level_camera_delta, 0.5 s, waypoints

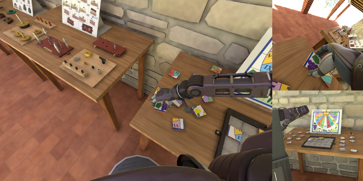R 115 523 271, 0 100 0, -96 0 29, 52, tips 13 4 105, 20 69 106, 5 68 105, -9 36 48, -18 35 44. Base. Camera 1431, 0 83 56, 100 0 0

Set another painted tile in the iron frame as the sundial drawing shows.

R500499500500516500485t501509500i500496500m500496499r500500500l500500500
